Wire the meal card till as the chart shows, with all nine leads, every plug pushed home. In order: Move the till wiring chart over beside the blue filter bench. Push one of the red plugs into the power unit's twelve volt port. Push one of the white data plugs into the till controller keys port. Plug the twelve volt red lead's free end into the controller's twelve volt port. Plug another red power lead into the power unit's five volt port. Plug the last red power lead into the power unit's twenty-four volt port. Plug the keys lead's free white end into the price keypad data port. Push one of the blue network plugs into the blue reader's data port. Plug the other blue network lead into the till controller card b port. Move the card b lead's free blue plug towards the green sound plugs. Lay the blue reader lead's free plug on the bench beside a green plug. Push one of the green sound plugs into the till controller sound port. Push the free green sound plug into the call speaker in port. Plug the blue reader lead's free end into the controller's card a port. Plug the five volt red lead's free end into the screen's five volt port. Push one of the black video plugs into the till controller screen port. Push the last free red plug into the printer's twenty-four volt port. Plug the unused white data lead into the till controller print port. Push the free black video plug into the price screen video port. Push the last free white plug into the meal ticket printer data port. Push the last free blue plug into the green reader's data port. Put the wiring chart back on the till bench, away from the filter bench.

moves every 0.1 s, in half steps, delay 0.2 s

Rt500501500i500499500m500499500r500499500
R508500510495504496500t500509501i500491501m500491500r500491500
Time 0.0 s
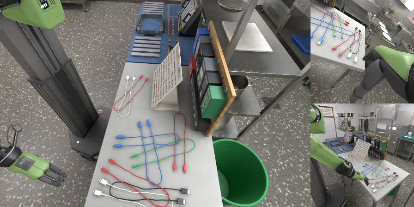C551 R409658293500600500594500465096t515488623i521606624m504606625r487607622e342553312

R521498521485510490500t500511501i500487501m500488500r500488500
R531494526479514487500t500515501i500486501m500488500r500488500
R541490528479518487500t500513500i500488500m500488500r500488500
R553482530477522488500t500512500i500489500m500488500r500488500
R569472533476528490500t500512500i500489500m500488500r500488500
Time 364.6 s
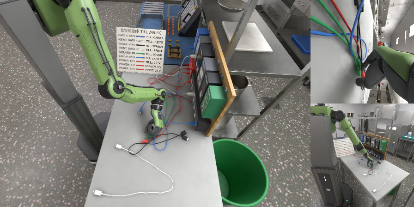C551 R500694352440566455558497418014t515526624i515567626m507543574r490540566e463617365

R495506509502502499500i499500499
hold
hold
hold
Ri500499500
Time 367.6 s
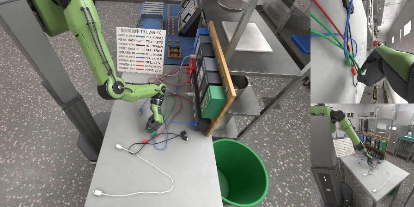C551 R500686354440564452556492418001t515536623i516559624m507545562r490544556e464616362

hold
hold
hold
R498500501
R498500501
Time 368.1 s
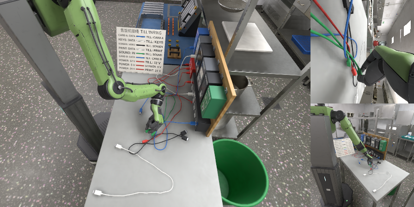C551 R500686354440564452557492418001t515537623i516559625m507545562r490544556e464616362

hold
hold
R495512504503502501500
R492526506504502500500
R493530505506504500500
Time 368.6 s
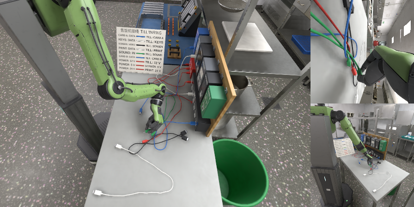C551 R500686354439564452556492418001t515537623i516559625m507545562r490544556e463616363

R495530504506504500500
R497526503
R498520501504502500500
R500512500
R500506500t501505499i500495499
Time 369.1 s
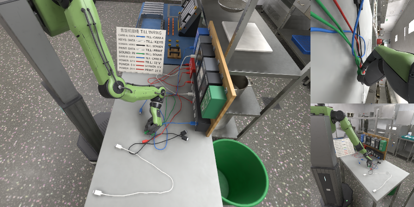C551 R498694355438566457554496416001t515537623i516559625m507545562r490544556e463619367

Rt500502500i500498500
Rt500499500i500501500
Rt500498500i500502500
hold
hold
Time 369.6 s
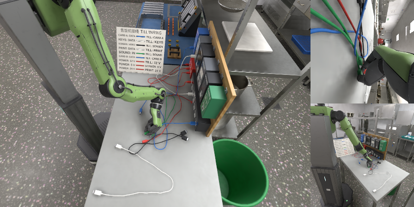C551 R498695355438566458554497416002t515536624i516560625m507545562r490544556e463619367

hold
hold
hold
R500502500
R502504499
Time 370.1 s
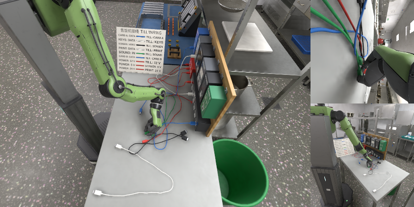C551 R498695355438566458554497416004t515534624i516562625m507545562r490544556e463619367

R503504501i500500499
R503506501i501500499
hold
Ri501501500
hold
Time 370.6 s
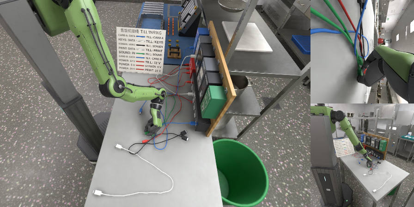C551 R498696355438566458553497416004t515534624i516561624m507545562r490544556e463619368

hold
R504506498498504505500t500503501i499501502m499498512r500497510
R504506498497508508500
R504506500498506505500t500504500i500499501
R503504501t501506500i501494500
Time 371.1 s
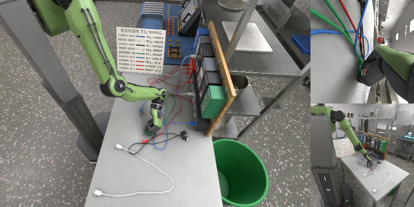C551 R499696355436564459552497414002t514535624i515562625m506543568r490541561e464619369

Rt501502499i501497499
Rt501507497i501492497m500500499r500500499
Rt501513495i502486495m500500497r500500497
Rt502516494i503484494
Rt502518494i503483494m500500497r500500497
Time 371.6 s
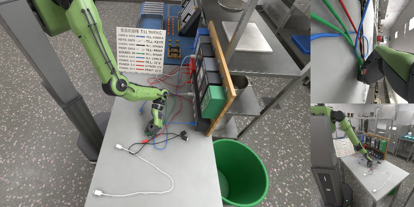C551 R499696355434563459550496413000t515537624i516560625m506543573r490541565e466620370

R501500502501500502500t502519493i503481493m500500497r500500497
R501492502499500503500m500500497
R501480502497498503500m500500497r500500497
R500468500494496502500t502516494i503483494m500500497
R498460501496492495500t502510497i502489497m500500497r500501497
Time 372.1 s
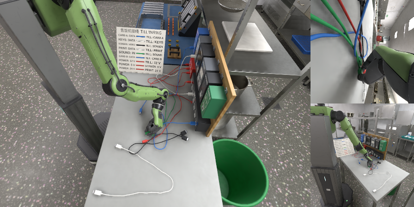C551 R499695355434562459550496414000t515539624i516560625m506544569r490541560e466620370

R498460501500488489500t501508497i501491497m500500497
R497476499501490491500m500500497r500501498
R497492499r500501499
Rm500501498r500501499
R501500502r500501499
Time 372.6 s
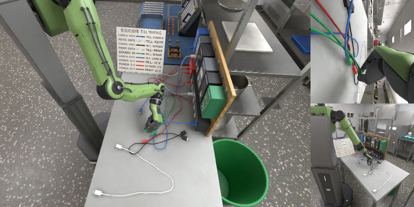C551 R499686354440565453556492418000t515537624i516560625m506544564r490542557e463616362

hold
hold
hold
R505492502504490498500
R510484504508480499500
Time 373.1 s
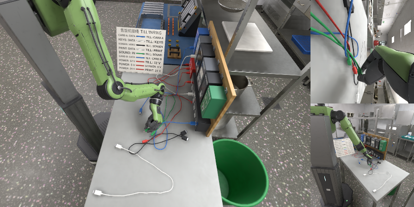C551 R499686355440565453556492418000t515537624i516560625m506545563r490543556e463616362

R515484509513472499500
R518486512514470503500
R523488514513468505500
R524490516513468505500
R525490518513466505500
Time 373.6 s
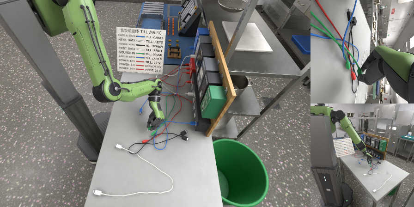C551 R504683357452570447575501434000t515537624i516560625m506545563r490543556e462611355

R525490518513466505500
R525488518510466504500
R525490518510466504500
R525490518509466505500
R526490520507466506500
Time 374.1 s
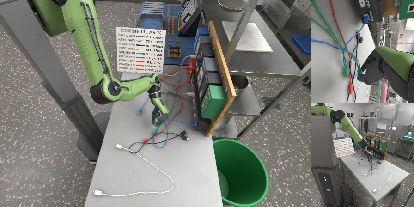C551 R511680361467574441592511462000t515537624i516560625m506545563r490543556e463605349

R526488520506466504500
R526490520508466503500
R527490519506464504500
R527490519503464503500
R527488519503464503500
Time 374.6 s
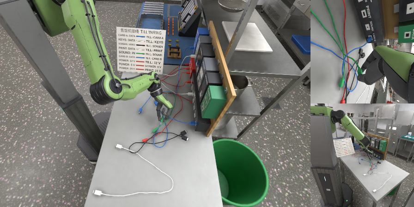C551 R519677366484576437598517495000t515537624i516560625m506545563r490543556e466598345

R527488519503466503500
R527490519503466503500
R527490519503464503500
R527490519503464501500
R527490519503464501500
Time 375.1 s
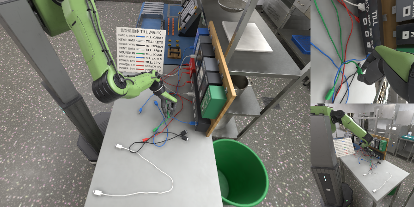C551 R527675371501577437595519525000t514537624i516560625m506545563r490543556e470592342

R527490519501464502500
R526490520501466502500
R524490520501466502500
R524488520501466502500
R524488520501466502500
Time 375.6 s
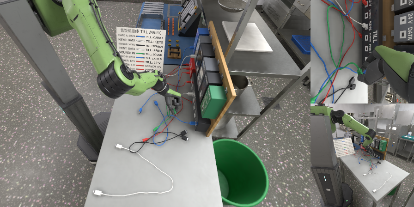C551 R536672377522578442579521558000t514537624i516560625m506545563r490543556e479581340

R524488520501468502500
R523488519501472502500
R520490516498478501500t503509497
R510494509498488501500
R503496503500496500500
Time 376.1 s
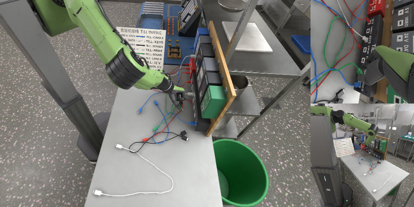C551 R542669382535579449561522576000t514537624i516560625m506545563r490543556e486573341

hold
hold
R498502501
R498510501e497514499
R500524500e500526500
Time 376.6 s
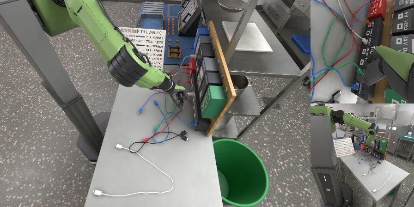C551 R543668382537579450558523578000t515537624i516560625m506545563r490543556e487571342

R501534502e503536501
R501534502e503534501
R501522502e503520501
hold
hold
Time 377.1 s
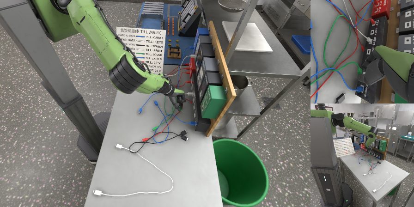C551 R543676382537579450558522578000t515537624i516560625m506545563r490543556e487579342

hold
hold
hold
R506498504499490503500
R510498509499478503500
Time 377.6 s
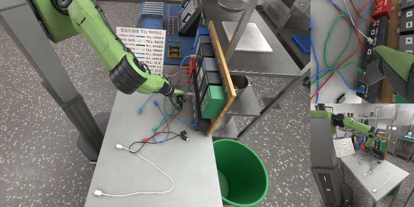C551 R543676382537579450558522578000t515537624i516560625m506545563r490543556e487579342

R513502505498472505500
R513504501498470505500
R513506499499468507500
R512506497501468508500
R510508494503468507500
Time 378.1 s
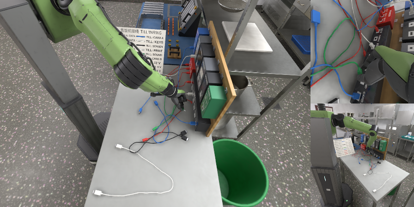C551 R547677384545580459535526590000t515537624i516560625m506545563r490543556e491574344

R510508492504470505500
R509506490508470503500
R506504489510470504500
R502504488512470502500
R499502487515472500500
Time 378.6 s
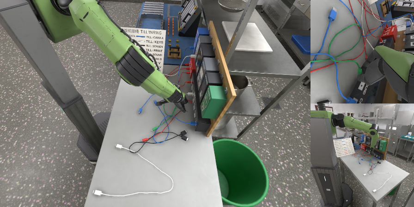C551 R550679382550584478506522597000t515537624i516560625m506545563r490543556e492573344

R496500486518474497500
R495500487519474494500
R495500489520476490500
R500498489518482486500
R513500495511494485500
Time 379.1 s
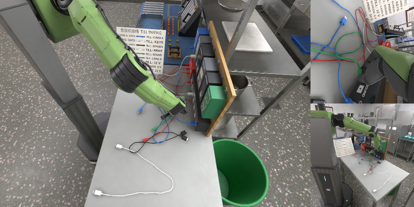C551 R549679379556583505482506598000t515537624i516560625m506545563r490543556e486580342

R522504501501504487500
R517504504499506492500
hold
hold
R500498500
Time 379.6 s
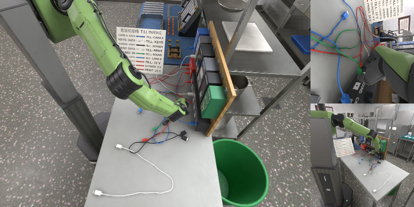C551 R553679379563577509481504598000t515537624i516560625m506545563r490543556e483585342

R500500500497502499500
R503506503491504493500
R507514506482506488500
R508516508479508487500
R505514507479508487500
R504510505478508488500
